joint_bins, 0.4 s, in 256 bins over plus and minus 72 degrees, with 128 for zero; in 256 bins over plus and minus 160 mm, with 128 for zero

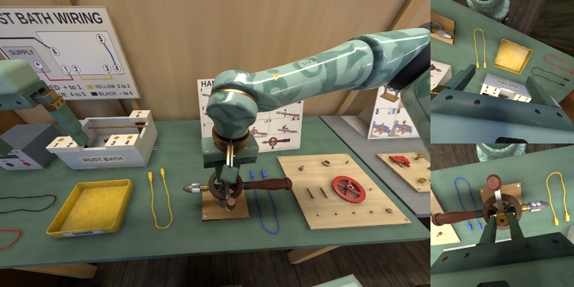R joints 121 30 -104 124 -103 92 -113, 373 -87 150, 0 0 -100, 6 100 0, 25. L joints 134 53 -95 113 164 -128 108, 408 238 299, 0 0 -100, 0 100 0, 110. Torso joints 286. Base. Head -12 44. Camera 168 -16 475, 70 -14 -70, -20 -98 0

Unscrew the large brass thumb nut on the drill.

130 127 126 128 130 126 93 39 128 128 128 128 128 128 128 255 128 128 128 128 128 128
